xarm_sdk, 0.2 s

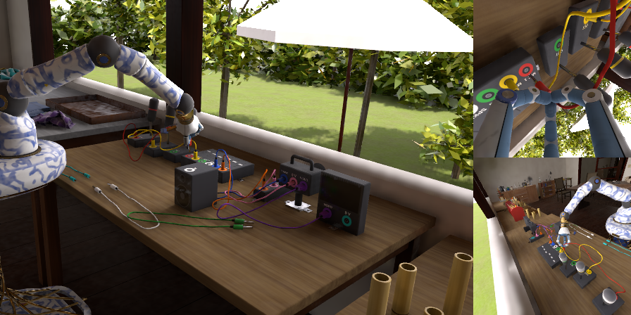R 677 -120 887, 53 52 -66, 51 43 75, 1, tips 0 -10 131, 7 1 133, -8 2 133. Base. Camera -422 -1510 1376, 67 68 -31, 72 -69 5
arm.set_servo_cartesian([677.4, -119.6, 887.0, 131.7, -2.3, 132.6])
arm.set_gripper_position(5)
arm.move_thumb(0.0, -9.6, 130.7)
arm.move_index(7.1, 1.3, 133.4)
arm.move_middle(-8.2, 2.0, 133.2)
base.move(0.0, 0.0, 0.0)

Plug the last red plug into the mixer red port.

arm.set_servo_cartesian([677.3, -119.5, 886.9, 131.7, -2.3, 132.6])
arm.set_gripper_position(0)
arm.move_thumb(0.0, -5.4, 127.7)
arm.move_index(-6.9, -3.6, 123.2)
arm.move_middle(4.8, -3.0, 123.2)
